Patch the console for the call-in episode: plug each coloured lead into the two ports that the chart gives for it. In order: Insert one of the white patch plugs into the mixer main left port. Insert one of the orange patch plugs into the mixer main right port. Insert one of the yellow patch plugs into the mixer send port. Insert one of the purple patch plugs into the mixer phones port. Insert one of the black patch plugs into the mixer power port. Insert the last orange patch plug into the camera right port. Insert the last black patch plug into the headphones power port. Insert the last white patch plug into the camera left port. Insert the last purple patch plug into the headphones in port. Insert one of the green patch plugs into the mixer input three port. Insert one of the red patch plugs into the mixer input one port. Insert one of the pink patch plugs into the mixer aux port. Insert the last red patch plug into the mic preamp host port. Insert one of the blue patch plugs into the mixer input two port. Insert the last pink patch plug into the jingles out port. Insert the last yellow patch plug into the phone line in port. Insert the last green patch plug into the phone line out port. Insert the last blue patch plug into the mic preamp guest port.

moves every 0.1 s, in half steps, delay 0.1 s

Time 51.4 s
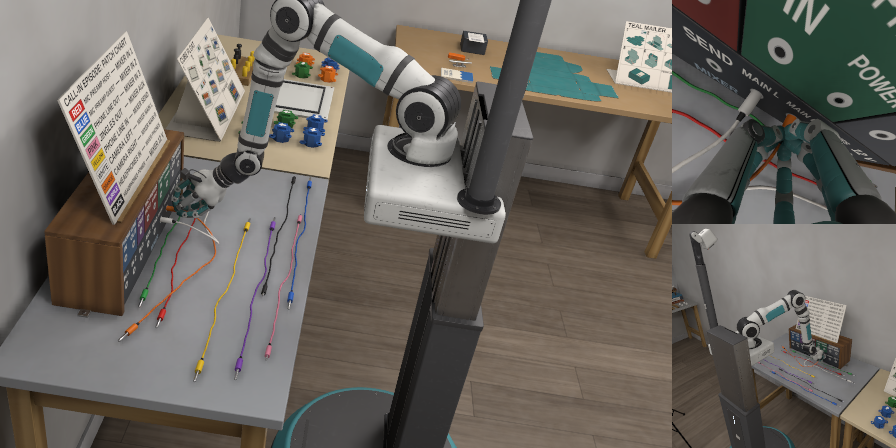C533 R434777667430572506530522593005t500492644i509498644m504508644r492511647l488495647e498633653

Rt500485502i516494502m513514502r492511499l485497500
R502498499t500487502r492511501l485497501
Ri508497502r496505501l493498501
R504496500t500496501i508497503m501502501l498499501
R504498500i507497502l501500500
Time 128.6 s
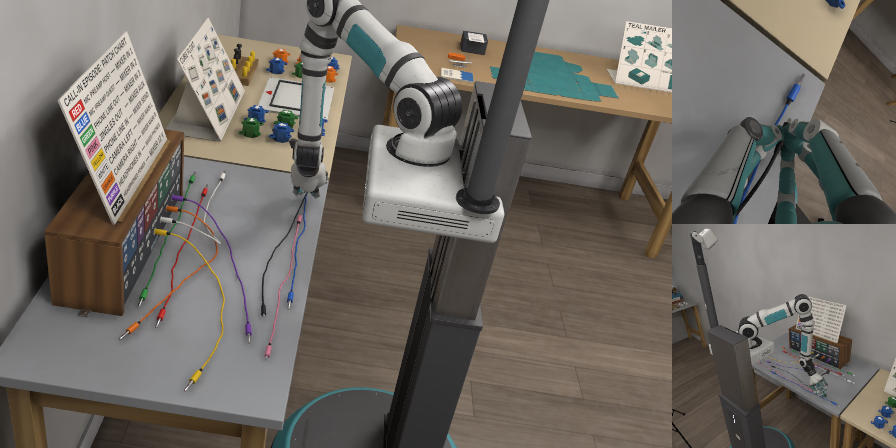C533 R519781720507578563592519465004t500491643i508497643m505506642r497513645l490492645e517630678

hold
hold
R492496496501496502500
R485492495501490502500
R479488495503484501500
R473486495504478500500
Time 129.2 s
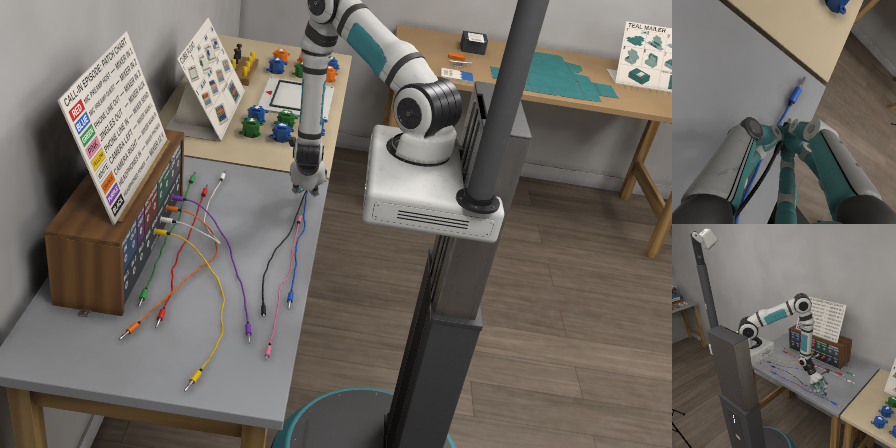C533 R517780720504577563593520470004t500491643i508497643m505506642r497513645l490492645e517629677

R466484494504474500500
R460482491504470500500
R455482489504466500500
R453482488504464500500
R453482488505462502500
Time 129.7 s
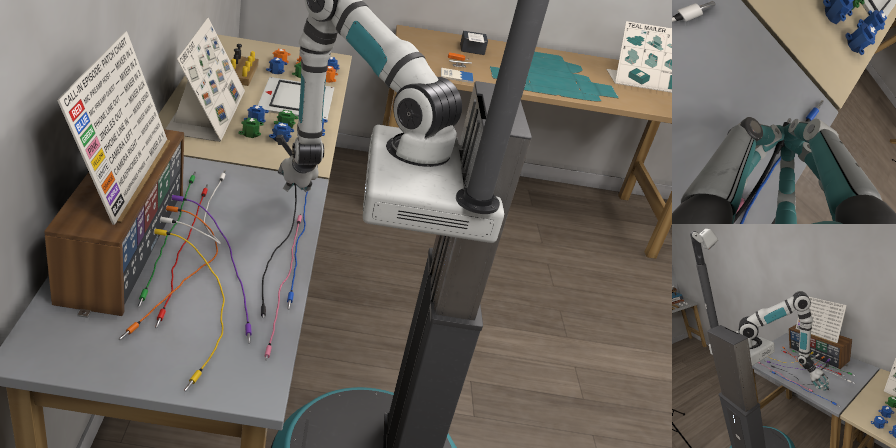C533 R507776718489575565598520493004t500491643i508497643m505506642r497513645l490492645e516627675

R453482488503462503500
R452482486503464501500
R451482484503464501500
R453486481501462502500
R453486481501462502500
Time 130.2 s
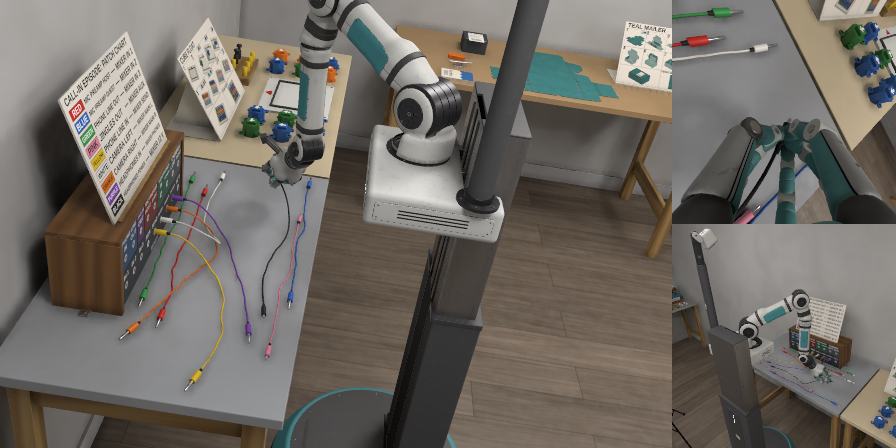C533 R491771714465573559593521530004t500491643i508497643m505506642r497513646l490492645e517624674

R450486480501462502500
R449488478501462502500
R451490478499462503500
R450490476499464503500
R449490476501464502500
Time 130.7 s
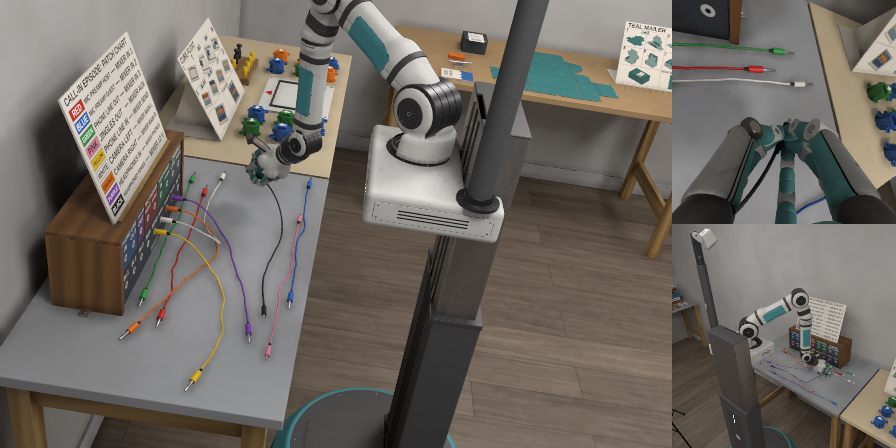C533 R477769708446572544577521560004t500491643i508497643m505506642r497513646l490492645e518622673

R446492475501462502500
R443494474501462502500
R440496475501462504500
R436500472500464506500
R434504471501464508500
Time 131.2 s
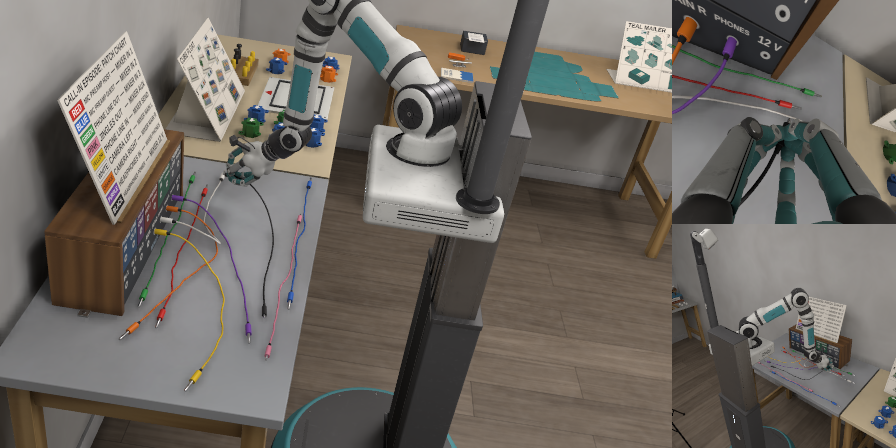C533 R462767702434571526555521581004t500491643i508497643m505506642r497513646l490492645e517623672

R429514475501468508500
R428522480500472506500
R438528487500480506500
R451530495500488504500
R463528499
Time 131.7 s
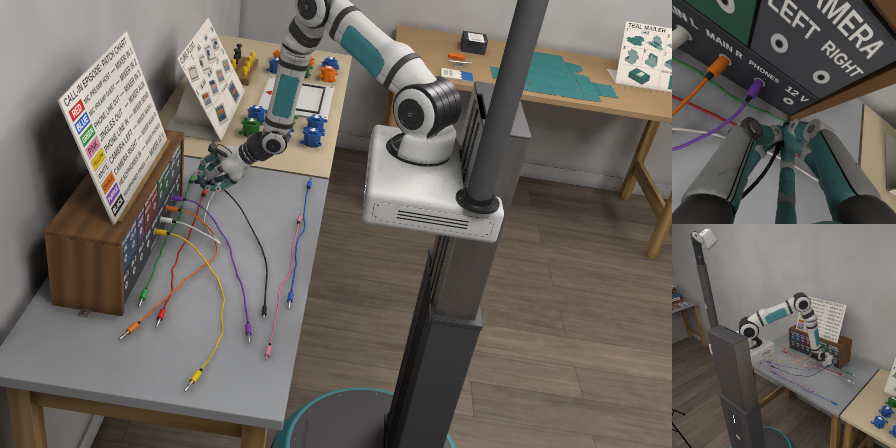C533 R442773695425566507530523593004t500491643i508497643m505506642r497513646l490492645e510635672

R474522499
R489512500
hold
hold
hold
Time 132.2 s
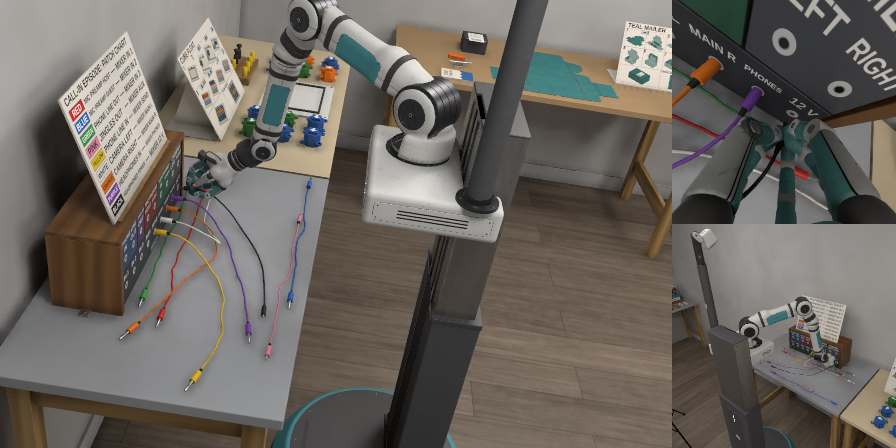C533 R438777695425566506529524593004t500491643i508497643m505506642r497513646l490492645e508639672

R497496499
R491496499
R491496499
R493498498
R493498498
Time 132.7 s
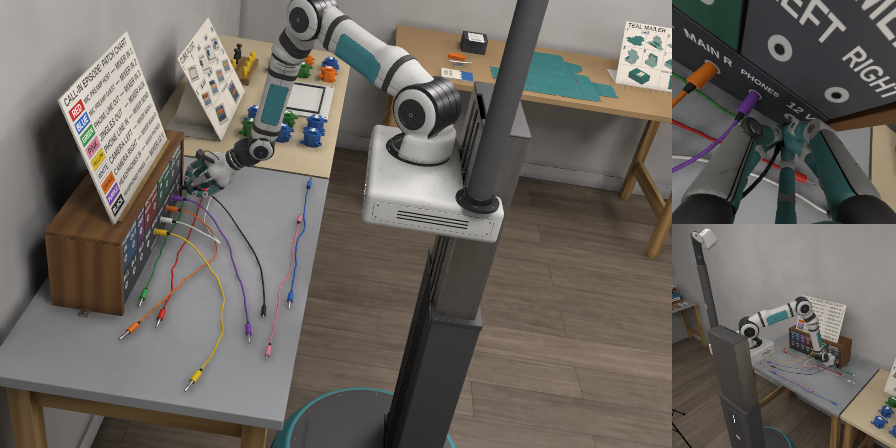C533 R436777695425566506529524593004t500491643i508497643m505506642r497513646l490492645e507639671

R494498500
R494496500
R494496500
hold
Rr515471475
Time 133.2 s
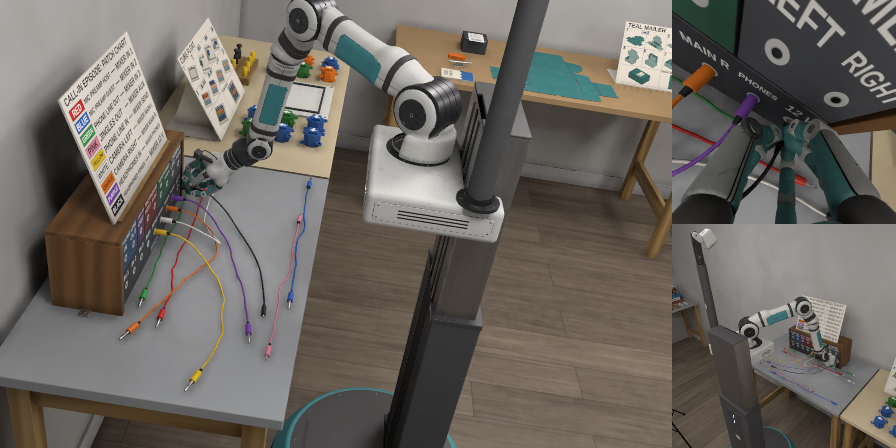C533 R435777695425566506529524593004t500491643i508497643m505506642r497513646l490492645e507639671

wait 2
R494496500
R489496500
R487496500
R485496501
R484496502
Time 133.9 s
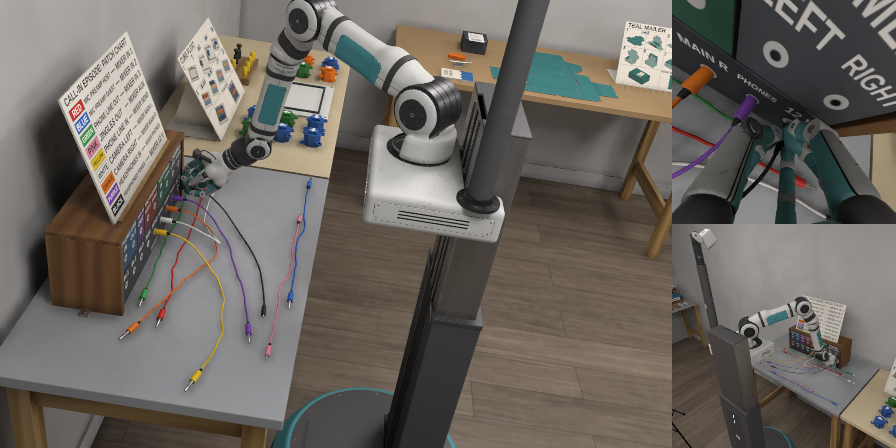C533 R434777695426567506529524593004t500491643i508497643m505507642r497513646l490492645e507639671

R484496502501498504500
R482496503
R484498502
hold
R487496500501500504500
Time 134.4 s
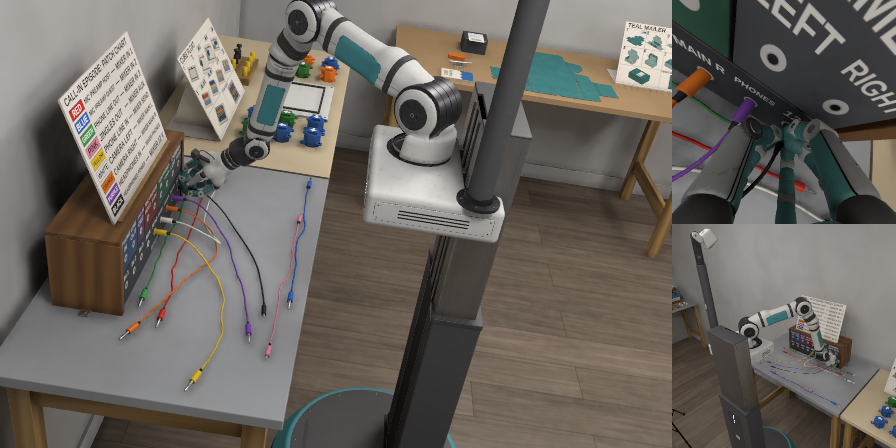C533 R433777695425566506528524593004t500491643i508497643m505507642r496513646l490492645e506640671

hold
hold
R494496500t500512492i481506486m490485488r512477483l521511484
R497496499t500504497i493502496m496495496r505492495l508504495
R500496500t500499500i501500500m500501500r500499500l500500501
Rr500500499l499500500
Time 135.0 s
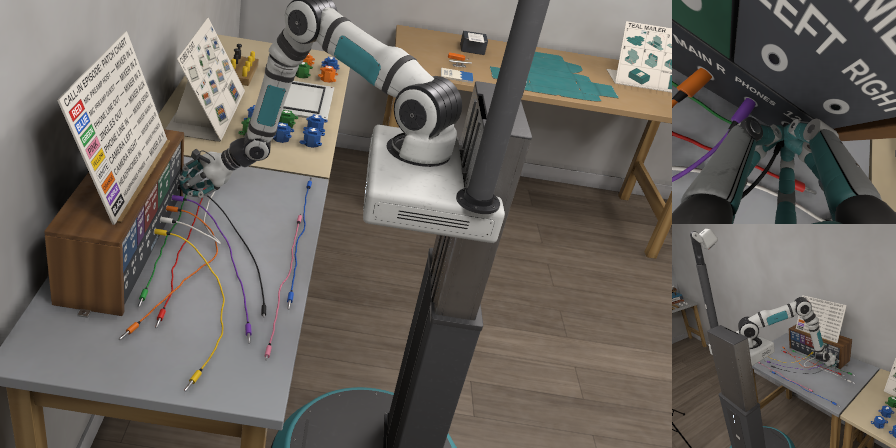C533 R433777695425565506528523593005t500491643i508497643m505507642r496513646l489492645e506640671

R502498499t500500499i500500499m500500499r500499499
R508498499500500500500t500499500i501500500m501501500r499500499l499500499
R513498500499500498500t500494501i506498501m505506502r495502500l496501500
R515496499499500496500t500489502i511497502m508510503r492505500l491500500
R512496498500500494500t500487502i513496502m509512503r491506500l488500501
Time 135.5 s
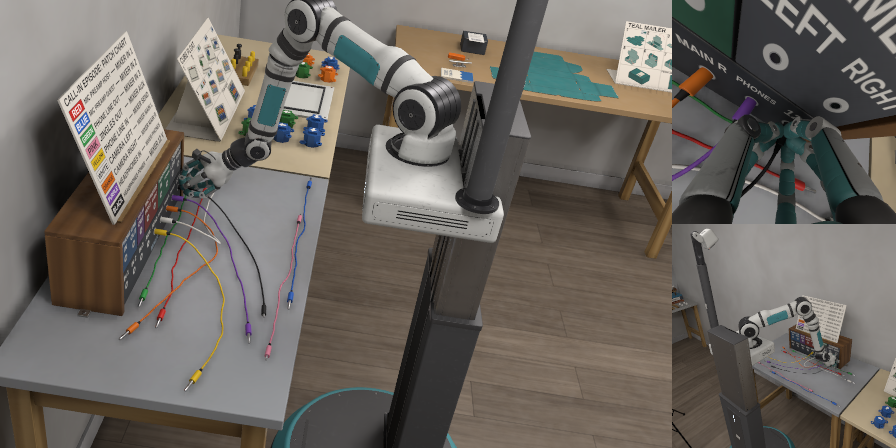C533 R434777695425566506528523593015t500485645i513495644m508511643r493516646l485491646e507639671

R512496498500500494500t500490501i511497502r493505500
R512496498500500494500t500494501m504505502l494500501
R510498498500500494500
R506498498500500494500m501501501r499501500
hold
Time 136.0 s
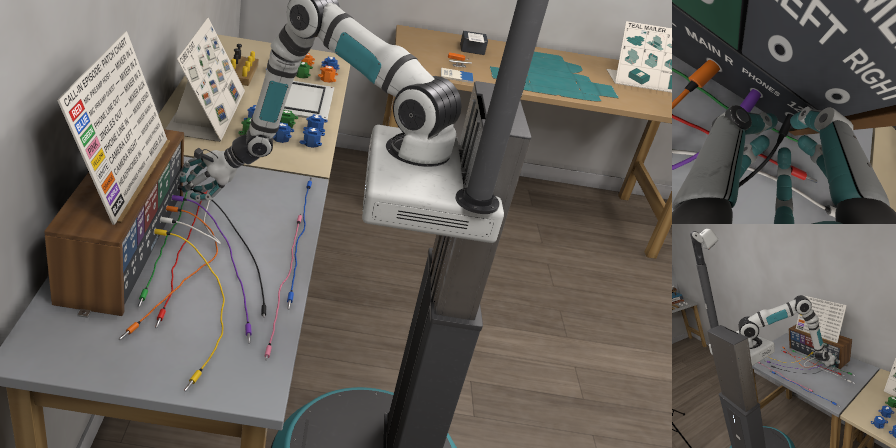C533 R437777695429570506529522593037t500473646i525492646m516521646r485522646l474491647e508637671

hold
hold
R512486498
R522472496
R529460485501496502500
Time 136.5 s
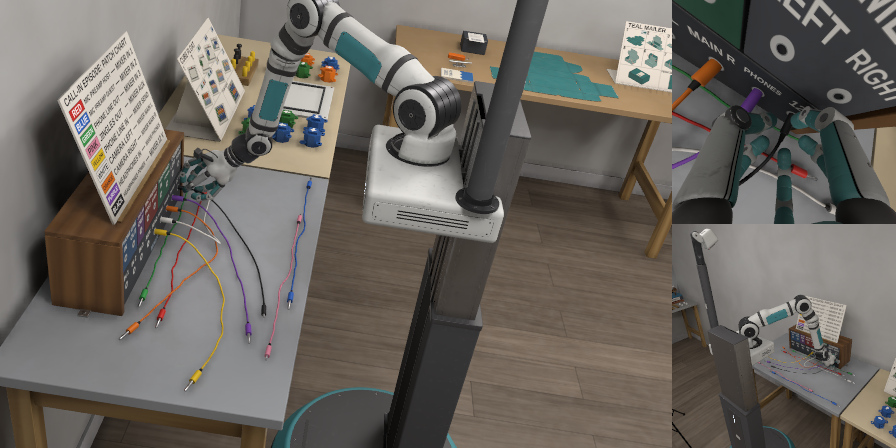C533 R437776695430571506530522593038t500473647i526492647m516522647r484522646l474492647e508635670

R527454469501490502500
R520456444502482499500
R511464421504474499500
R501476404504468500500
R493484396503466501500
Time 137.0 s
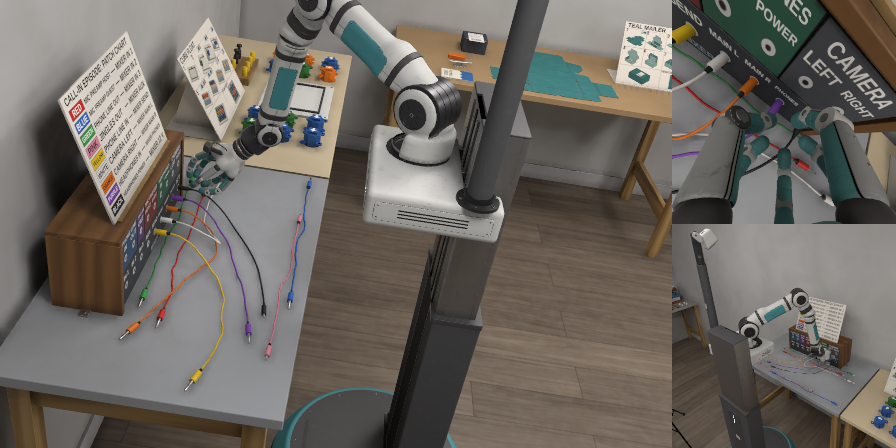C533 R443765681429571497515520597038t500473647i526492647m516522647r484522646l474492647e510623664

R490488393503464501500
R490490393503464501500
R490492393503462501500
R490496393503462503500
R492498392503464503500
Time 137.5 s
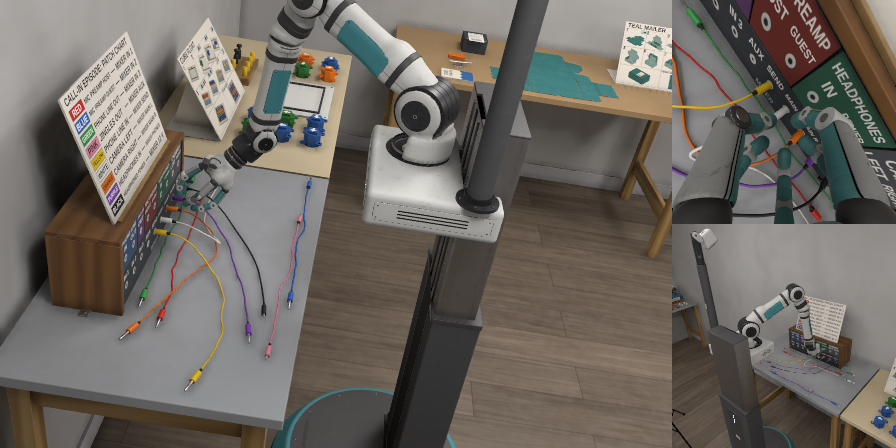C533 R440763655433571478486517598038t500473647i526492647m516522647r484522646l474492647e506620656

R492498392503464503500
R490498393503462503500
R491500395503462503500
R493502394503464503500
R493506394503464503500
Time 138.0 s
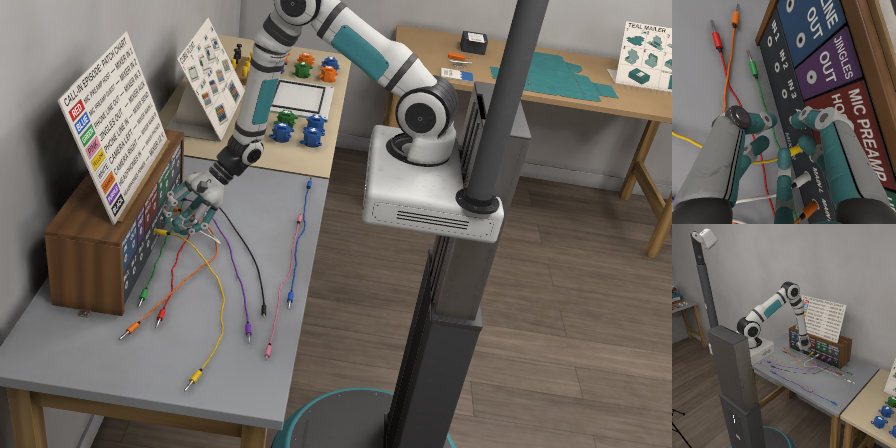C533 R437763626442570460454512588038t500473647i526492647m516522647r484522646l474492647e500621642

R491512395501464504500
R490520397501464502500
R490526405501466502500
R491526414501470504500
R496524427501474504500
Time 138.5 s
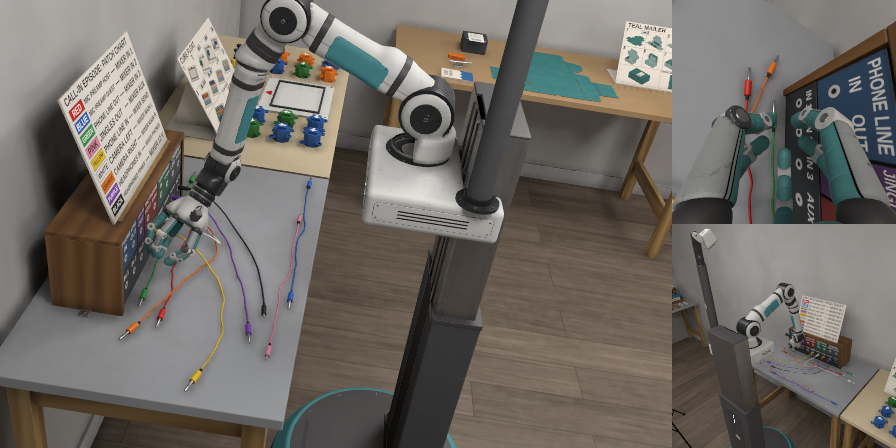C533 R435768597456570444428509569038t500473647i526492647m516522647r484522646l474492647e493626628

R497520439500478504500
R497514456499484503500
R499510468500488500500
R500504483500494500500
hold
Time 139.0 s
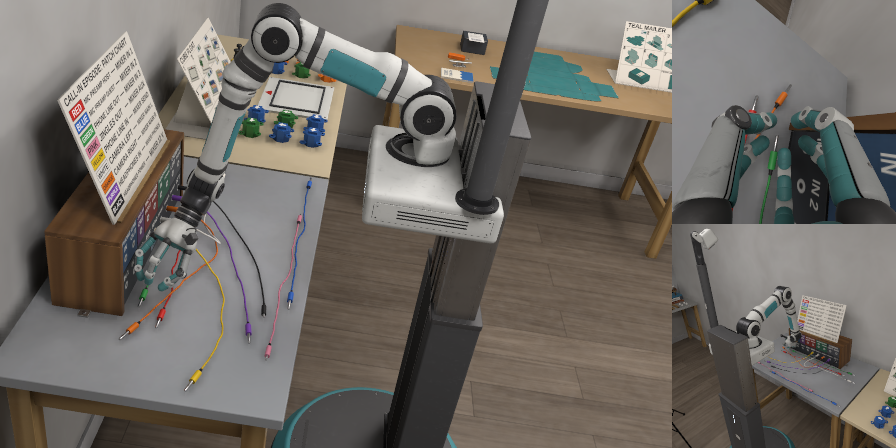C533 R434773582465570438416507554038t500473647i526492647m516522647r484522646l474492647e490633620

R503498501
hold
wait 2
R501498504
hold
R503496503
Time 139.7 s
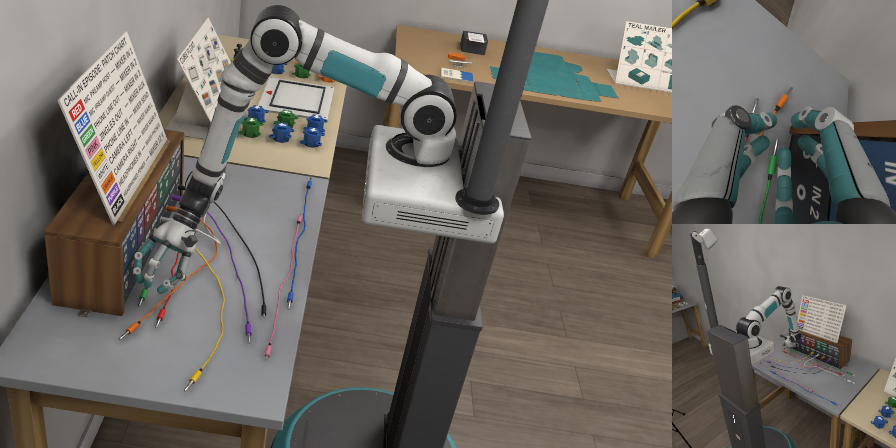C533 R433773581466570437416507554038t500473647i526492647m516522647r484522646l474492647e490634620

hold
hold
hold
R500502487503502501500
R499504468504506505500
R498506449507510506500
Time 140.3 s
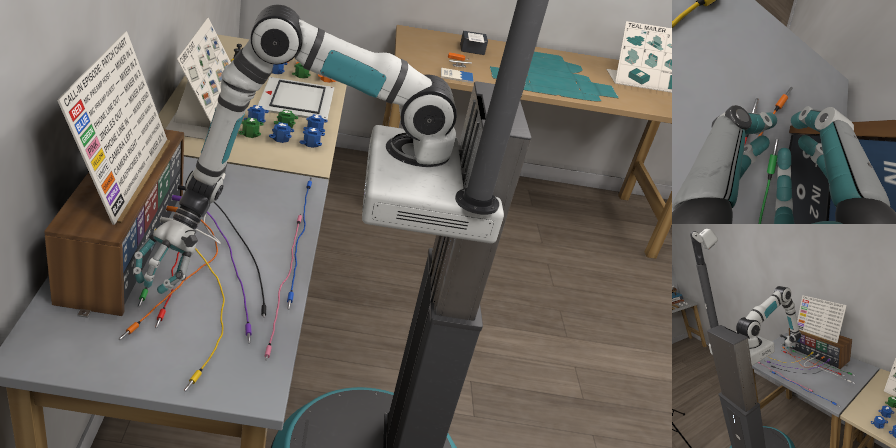C533 R433773580465570438416506554038t500473647i526492647m516522647r484522646l474492647e490633619

R497508439508514505500
R491514435508512505500
R484518440508510504500
R477520455505508502500
R477520472
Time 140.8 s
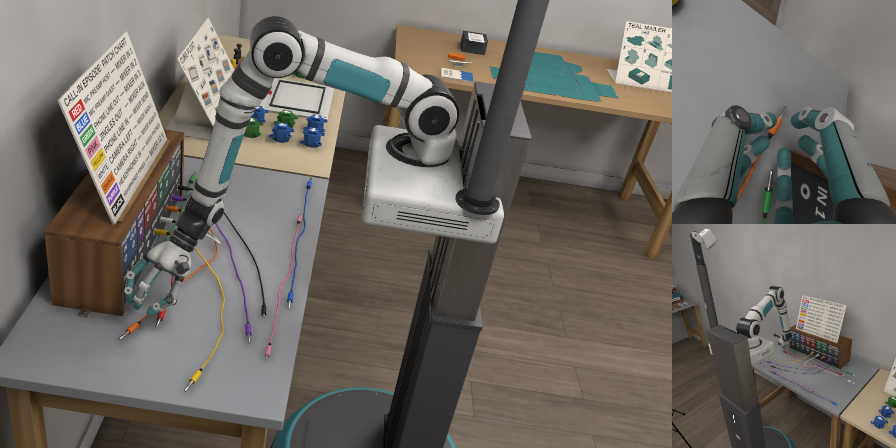C533 R430778563456573447422498563038t500473647i526492647m516522647r484522646l474492647e490637602

R486522490
R494524500
R499524503
R501522502
R503516501
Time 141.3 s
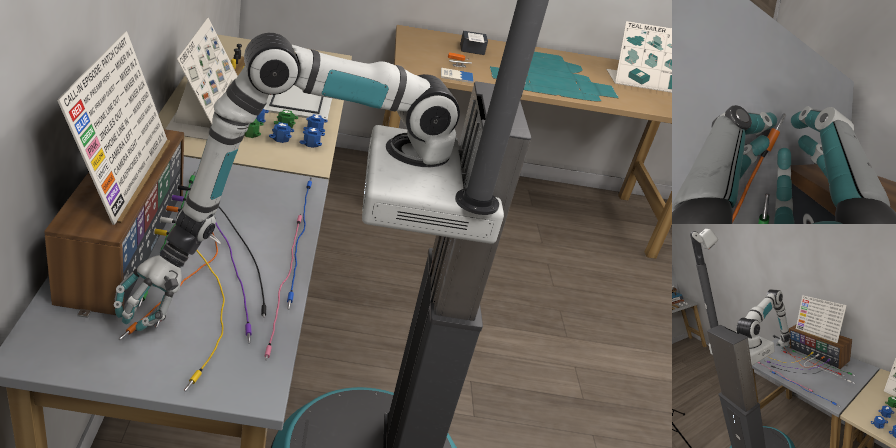C533 R426784561455573448423498564038t500473647i526492647m516522647r484522646l474492647e489642601

R503510501
hold
hold
Rl497500500
hold
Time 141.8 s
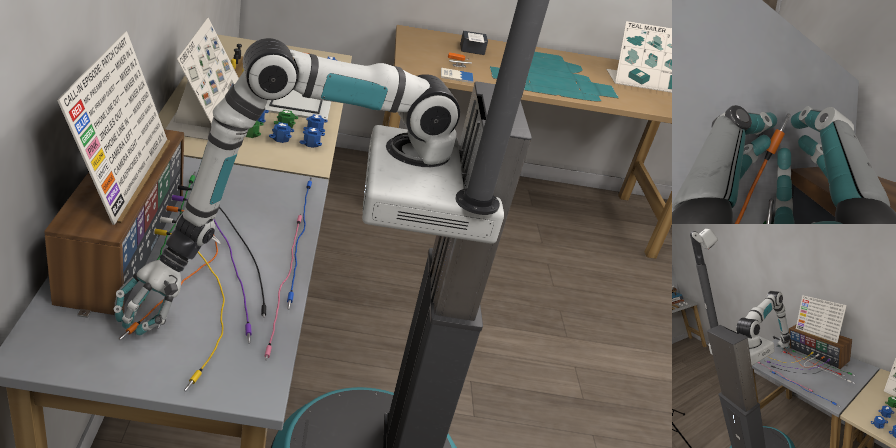C533 R426786561455573448423498564038t500473647i526492647m516522647r484522646l476492646e488645600

Rt500501500i499500500m499499500l498500501
R504502505t500505500i496501500m497496500r502497500l502501501
R505506507497500499500t500508500i493502500m495494500r504494500l506502501
R505508507t500510500i490503500m494492500r506491500l509504500
R505506507t500511500i489504500m493491500r507490500l510504500
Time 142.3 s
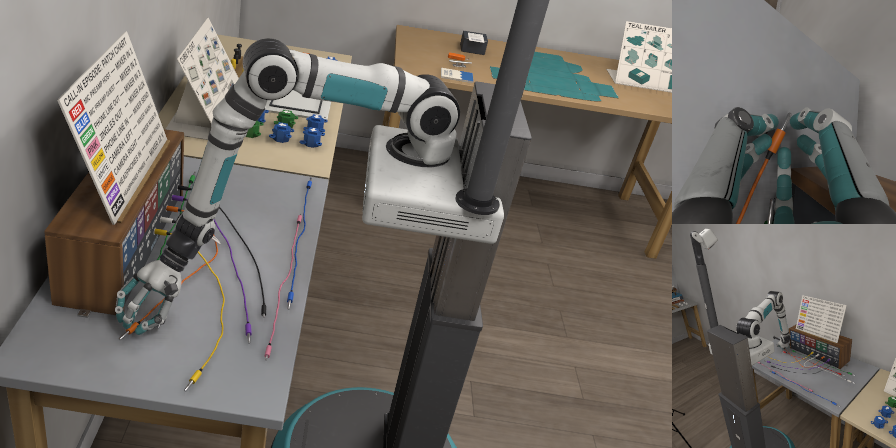C533 R427787561456573448423499564029t500478647i522493647m513518647r486519647l481492646e488645601

R505504507t500505500i492502500m496495500r506491500l504503500
R502504506t500506499i494502499m496495499r503494499l504504499
R502502506t500502499i497501499r500495498
R504504505t500508496i491503494m494491494r505488493l509507494
Rt500506497i493502496m495493496r503490495l507507496
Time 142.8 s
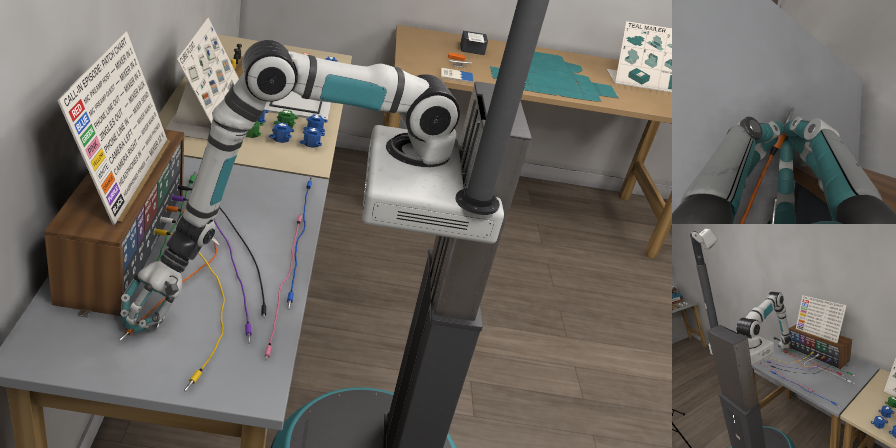C533 R427788562456573448423499564013t500487647i512496647m507511647r493515648l488492647e488646601

Rt500503499i497501498m498497498r501492497l504506498
R503498503l503505498
hold
R501498504t500503498
Rl503506498
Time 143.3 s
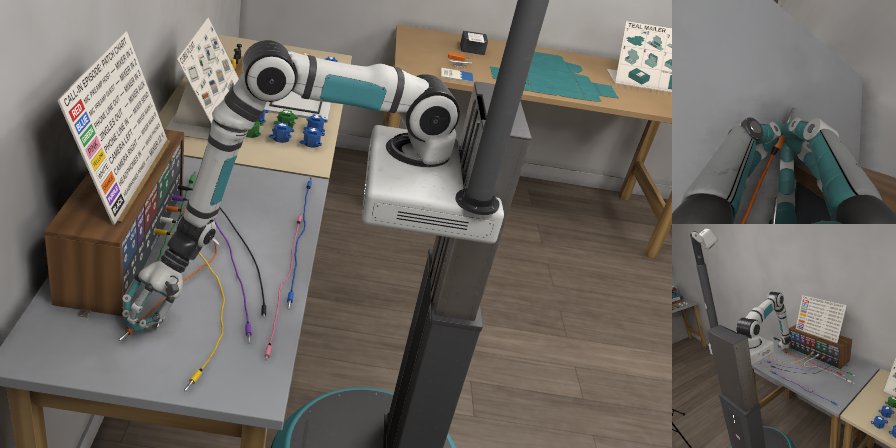C533 R427788563456573448423499564010t500487647i510496645m506508645r494515647l489492647e488646602

R503496503
R503494501
hold
R501492502
R503488501l504505497
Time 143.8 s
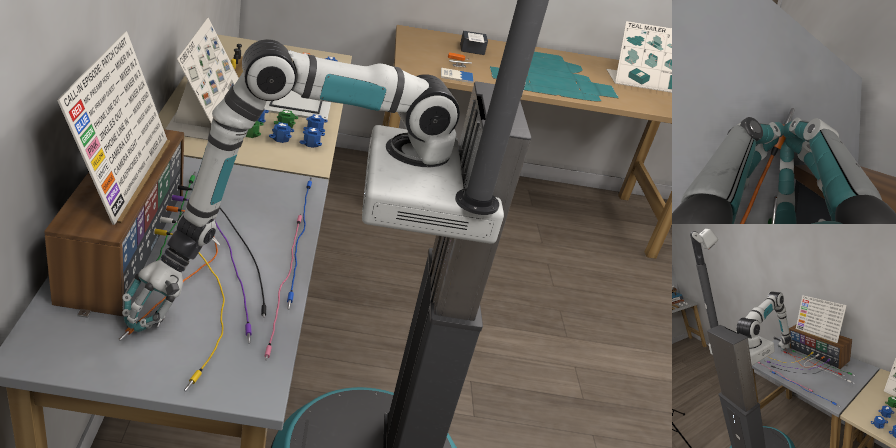C533 R427788563456573448423499564010t500488646i510496645m506508645r494515647l488493647e488646602

R503484501
R504478500
R505470502
R507468502
R507468502
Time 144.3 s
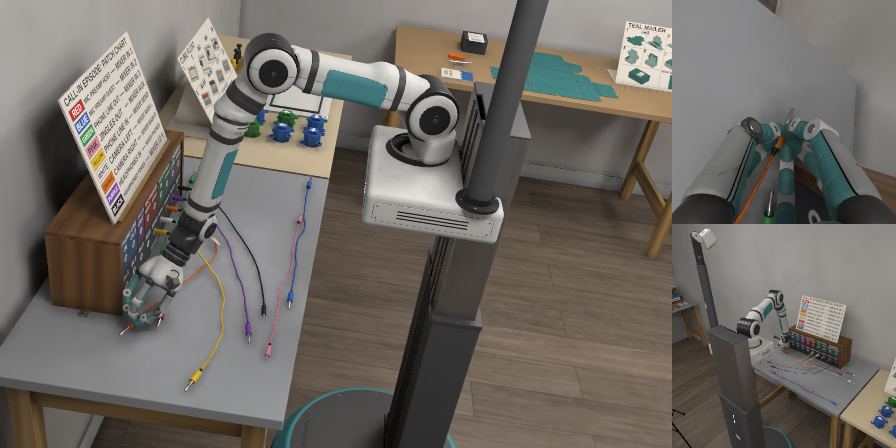C533 R428783563456573448423499564010t500488646i510496645m506508645r494515647l488493647e489640602

R504476500
hold
hold
hold
R509484507499502496500
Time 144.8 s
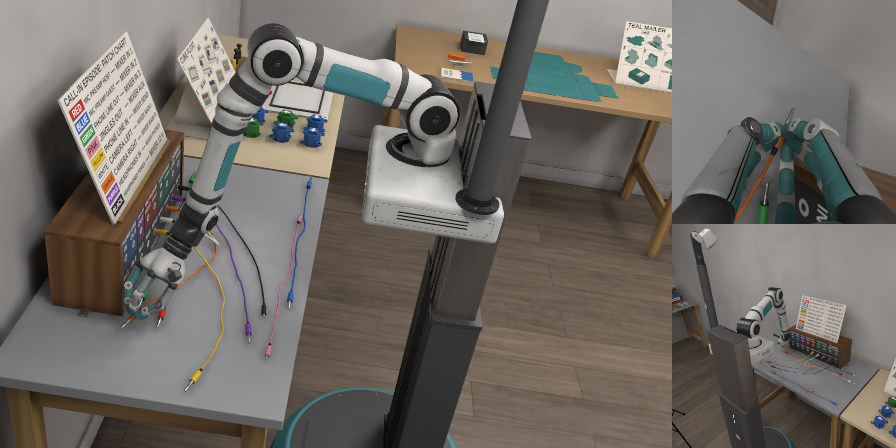C533 R428779563456573448423499564010t500488646i510496645m506508645r494515647l488493647e490637602

R518470513495506491500
R524456519493510488500
R531448525493512486500
R533438532490516485500
R538434544490518485500t500503499l505505497
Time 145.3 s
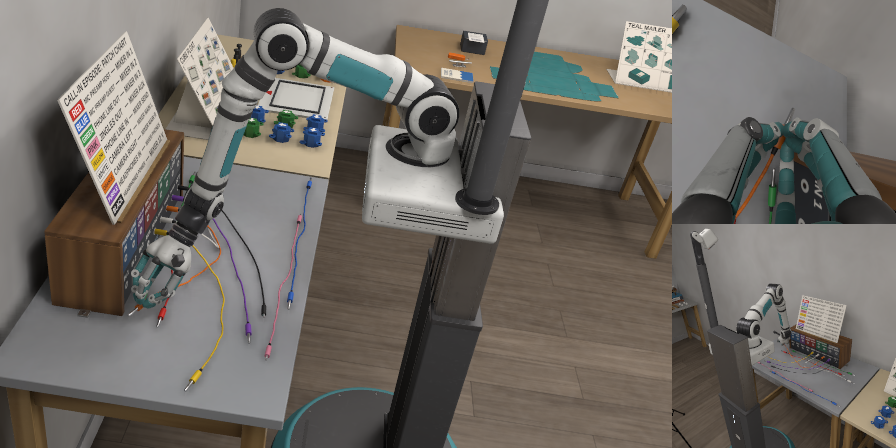C533 R433769567459574447429510570010t500488646i510496645m506508645r494515647l488493647e494625606

R535434555491522488500
R532438563492522490500
R528444571495524493500
R525450578499524496500
R524456581500524500500
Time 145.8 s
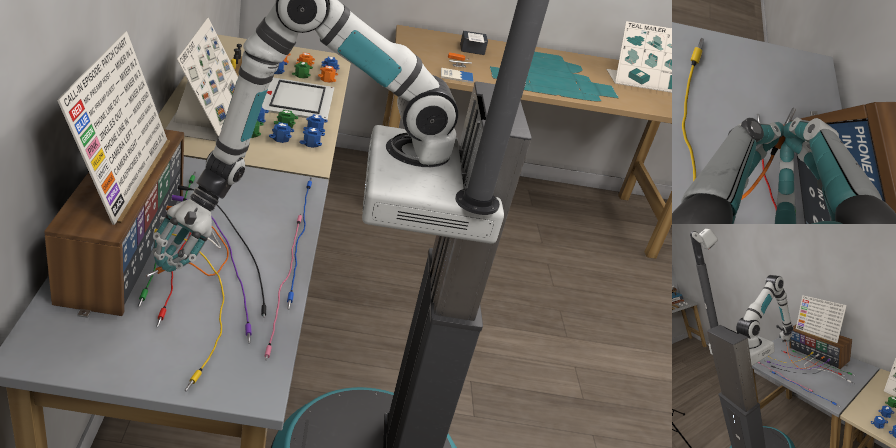C533 R441755581456575451444520581010t500488646i510496645m506508645r494515647l488493647e501611614

R520458582500526500500
R518464583500526500500
R517468585500524500500
R516476590500524500500
R514482591500524500500
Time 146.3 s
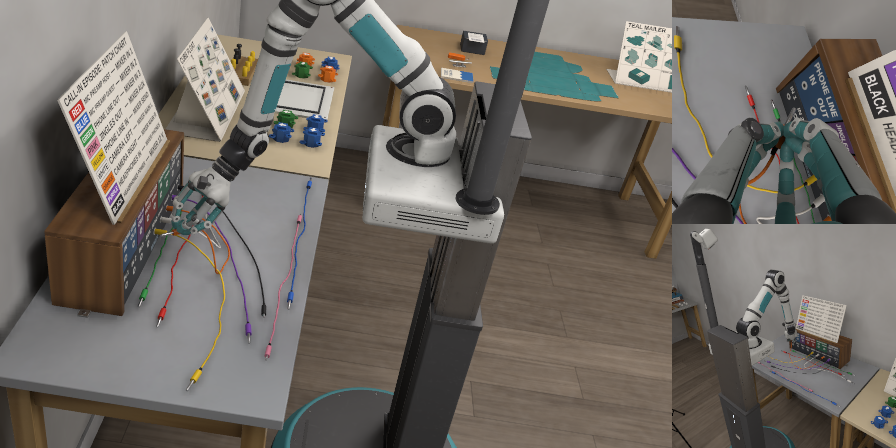C533 R445745603446575462464521591010t500488646i510496645m506508645r494515647l488493647e510601624

R511488592500524500500
R509490593500524500500
R511492594500524500500
R511492592502524499500
R511492592502524499500
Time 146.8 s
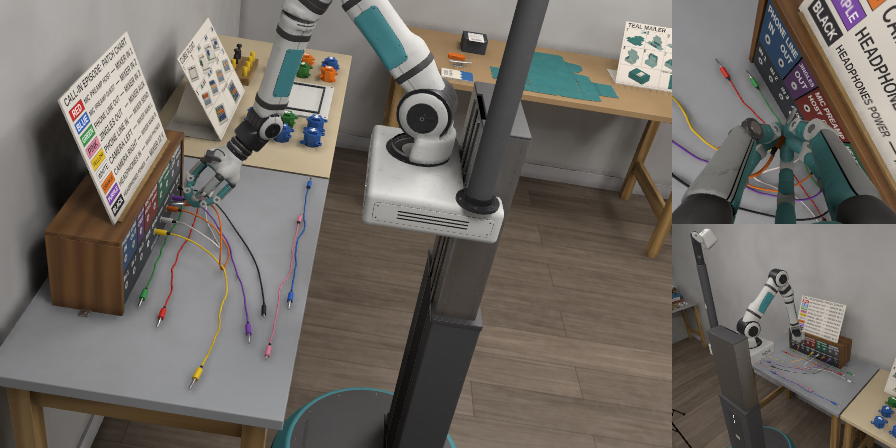C533 R448741630438575475487521597010t500488646i510496645m506508645r494515647l488493647e517597637

R509492593500524500500
R509494593500524500500
R509496593502522499500
R509500593503522501500
R506504592501522502500
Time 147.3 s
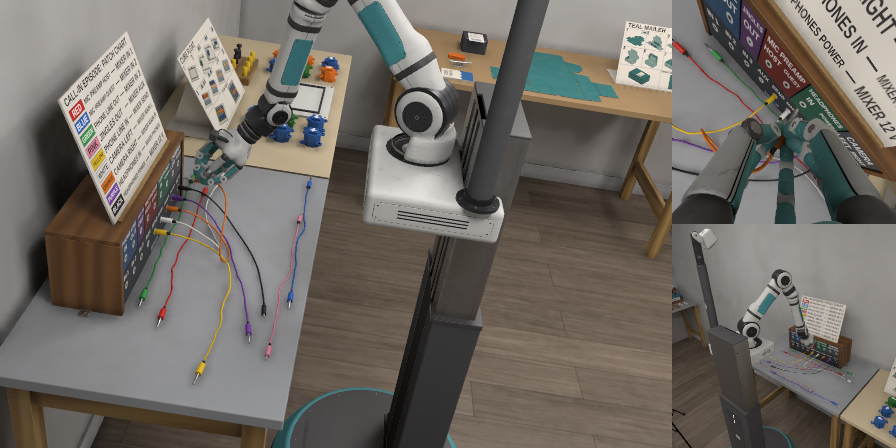C533 R450740656435575489508521598009t500488646i510496645m506508645r493515647l488493647e521598647

R504508590500520500500
R502512591502520499500
R502518591502520499500l504505498
R499524588500518500500
R489530581500516500500
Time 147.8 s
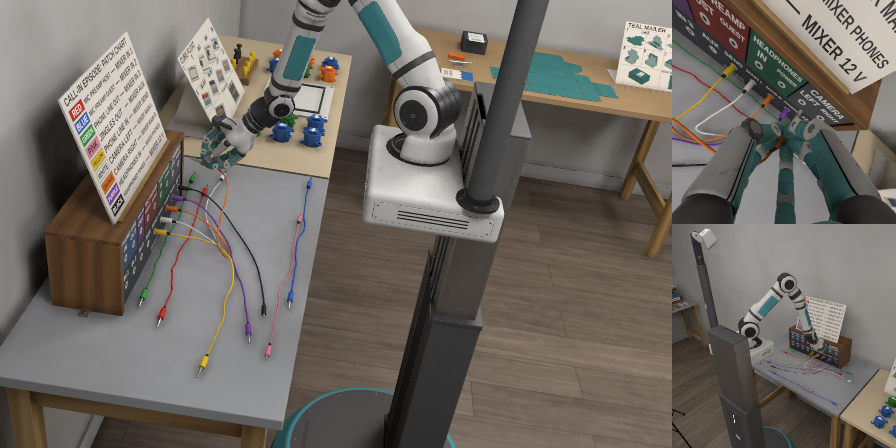C533 R450744678434575500524521595009t500488646i510496645m506508645r493515647l488493647e522602656

R483536570500514500500l504505497
R475538552502510499500
R471536532502506499500
R471530515
R478522504501502502500
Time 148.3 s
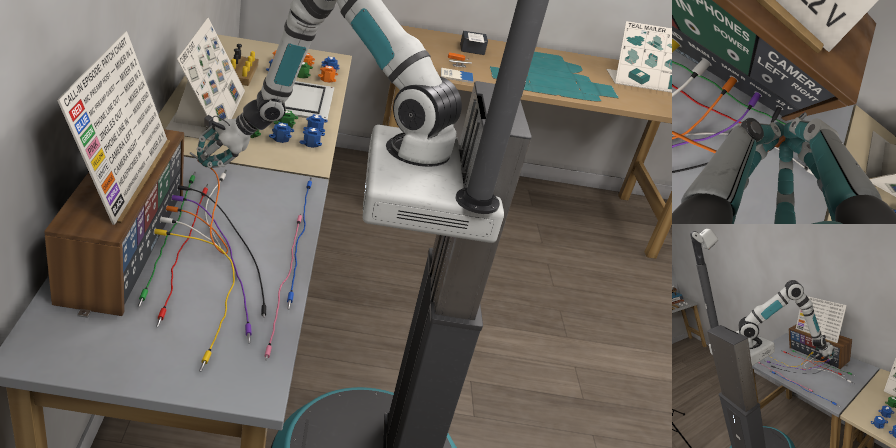C533 R445753695434575507534521592009t500488646i511496645m505508645r493515648l488493647e517613664

R489510500
hold
hold
hold
hold
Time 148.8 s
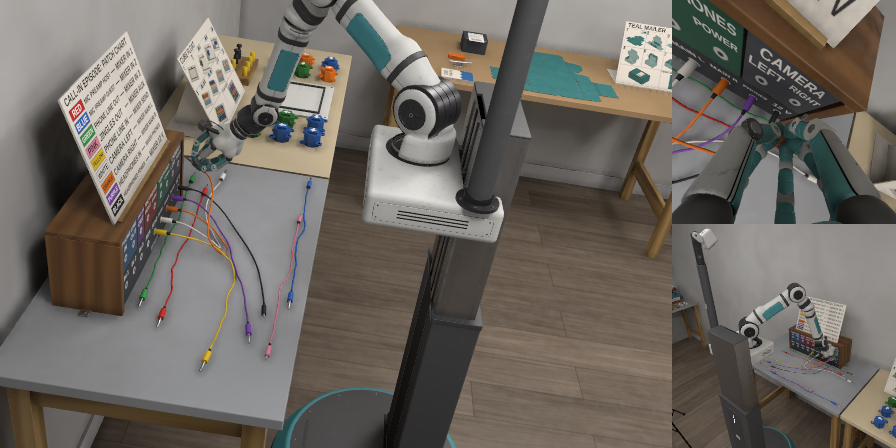C533 R442757695434575508534521592009t500488646i511496645m505508645r493515648l488493647e515616665

hold
R501498497
hold
R501498497i497501499
hold
Rt500502499l503505498
hold
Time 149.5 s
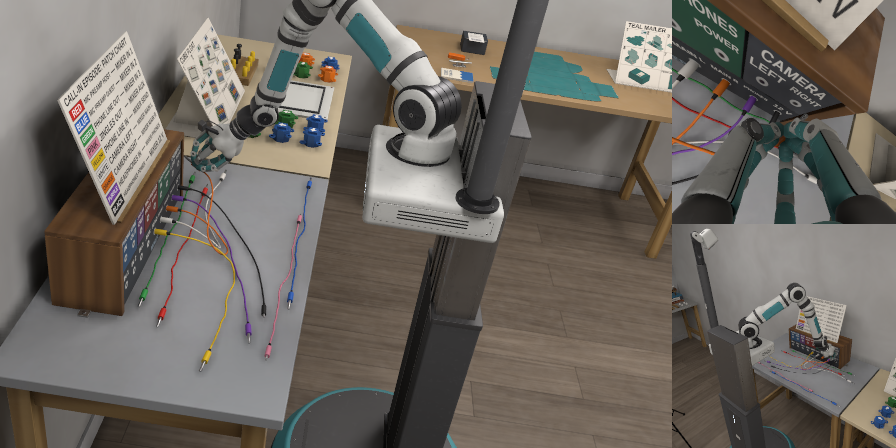C533 R441757695434575508534521592009t500488646i510496646m505508645r493515648l488493647e515616665

R502500499499496498500
R499502498500488494500
R498502501499482492500
R498502501499480492500
R499504498500480494500
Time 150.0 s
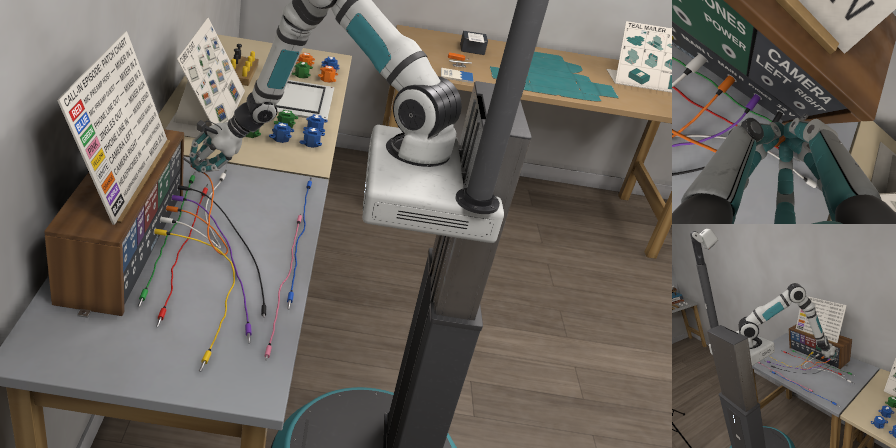C533 R441758695437578500525520595010t500488646i510496646m505508645r493515648l488493647e515617666

R499504498502480493500
R498502501501480491500
R498502501501480491500
R500502500502484493500
hold
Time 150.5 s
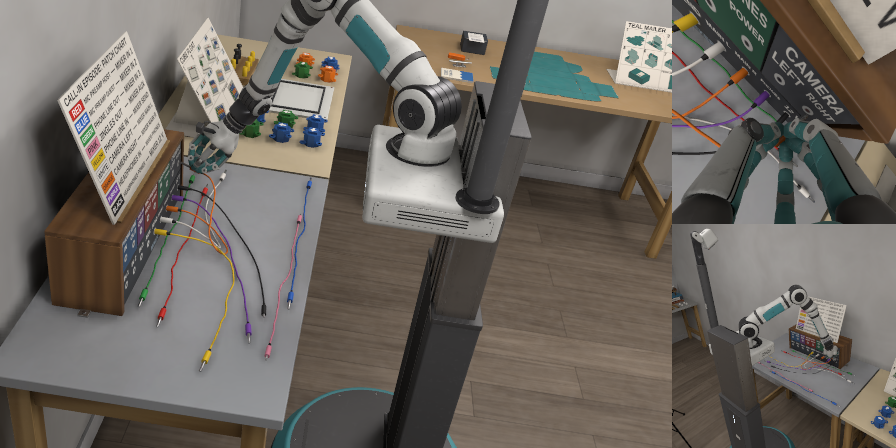C533 R440759695443582491510518598010t500488646i510496646m505508645r493515648l488493647e515619667

hold
hold
R499496498500498500500
R497496497500496500500
R495498498
R494498500
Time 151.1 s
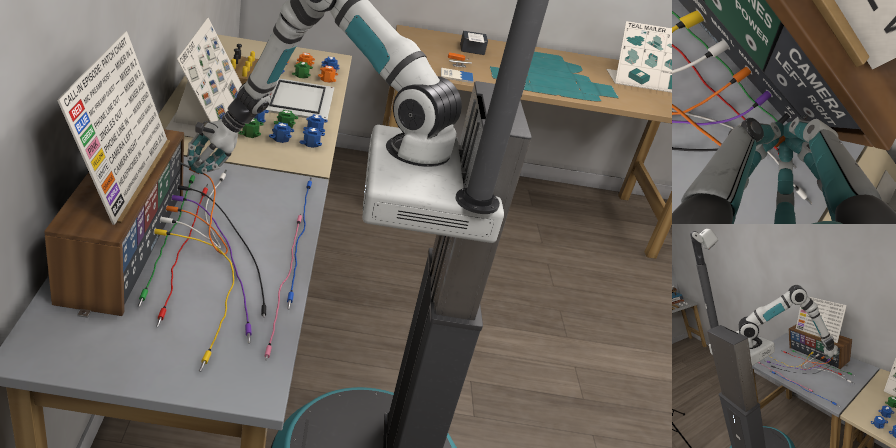C533 R440759694444582489507517598010t500488646i510496646m505509645r493515648l488493647e514620667

R494498500
R496498500
R497498499
R497496499
hold
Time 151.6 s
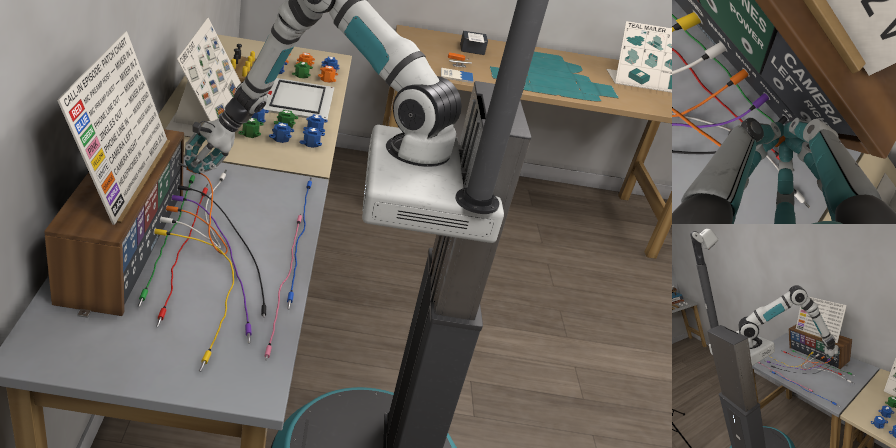C533 R438759695444582489507517598010t500488646i510496646m505509645r493515648l488493647e514620667

hold
R502494499500502504500
R503492501498504507500
R501490502498504507500
R501492502498504507500
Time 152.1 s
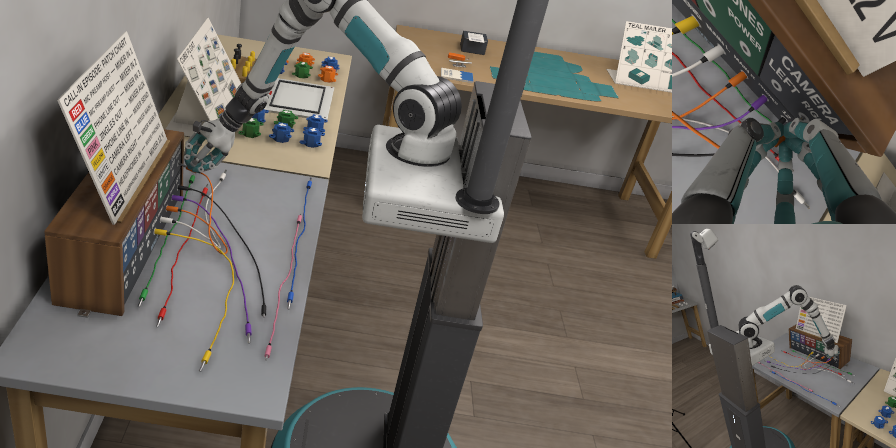C533 R438758695442581490508518598010t500488646i510496646m505509645r492515648l488493647e514620667

R500494500499504509500
R498494501501504508500
R497496499500506506500l503502498
R495498498t500500501i501500501m501501501r501500500l500500501
R497498499499502503500t500500499i499501499m500499500r502499499l501501499
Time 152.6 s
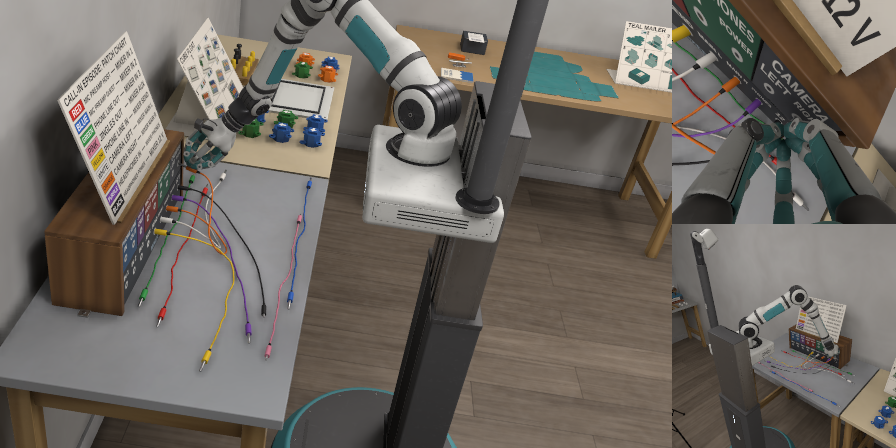C533 R437757695437577492511519598007t500488646i510496646m506509645r492510646l488496646e515620668

Rt500502499i497501499m499497499r503497498l504501498
R504498499t500503498i496501498m498496498r503496498l505502497
Ri496501498r503496498
Rl504501498
R504496499501502502500t500499499i500500499m500500499r501500499l501500499
